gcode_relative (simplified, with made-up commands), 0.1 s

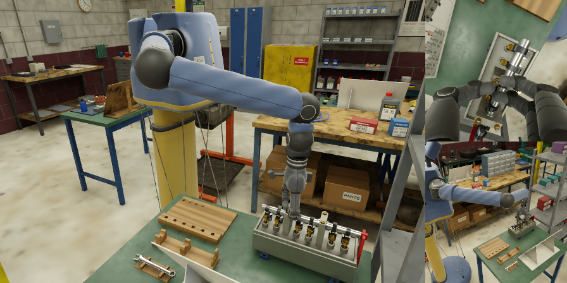R 843 -375 176, 0 -1 -100, -52 85 0, 0, tips 0 -13 159, 15 14 162, -15 3 157. Camera 1125 -1098 763, -59 70 -41, 77 64 -2

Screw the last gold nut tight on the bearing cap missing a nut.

G91 G1 X0.0 Y-1.5 Z0.1 A0.0 B0.0 C-10.7 S0.0
